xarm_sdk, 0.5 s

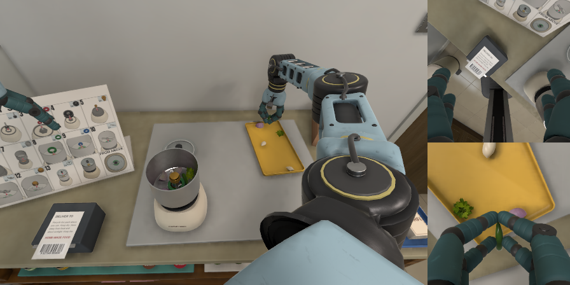R 394 -684 72, -1 2 -100, 94 34 0, 0, tips 18 -7 130, 19 6 131, -19 11 131, -19 -10 130. L 577 0 332, 0 0 -100, 0 -100 0, 112, tips 19 66 131, 19 -66 131, -19 -66 131, -19 66 131. Base. Head -46 46. Camera 109 -62 609, 47 -50 -72, -72 -69 0
right.set_servo_cartesian([394.1, -683.5, 71.6, -179.7, -1.2, 110.0])
right.set_gripper_position(0)
right.move_thumb(18.4, -7.1, 130.4)
right.move_index(18.6, 5.8, 130.5)
right.move_middle(-18.6, 11.0, 131.1)
right.move_ring(-18.6, -10.3, 130.5)
left.set_servo_cartesian([577.0, -0.3, 332.3, -179.9, 0.1, 0.0])
left.set_gripper_position(850)
left.move_thumb(18.6, 66.1, 131.0)
left.move_index(18.6, -66.1, 131.0)
left.move_middle(-18.6, -66.1, 131.0)
left.move_ring(-18.6, 66.1, 131.0)
base.move(0.0, 0.0, 0.0)
head.move(-46.4, 46.2)

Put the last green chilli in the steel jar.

right.set_servo_cartesian([392.4, -634.1, 106.6, -179.4, -0.3, 125.6])
right.move_thumb(18.4, -4.2, 129.5)
right.move_index(18.6, 1.1, 128.7)
right.move_middle(-18.6, 6.2, 128.5)
right.move_ring(-18.6, -5.2, 128.7)
left.set_servo_cartesian([577.2, -0.4, 332.0, -179.9, 0.1, 0.0])
base.move(0.1, 0.1, 0.0)
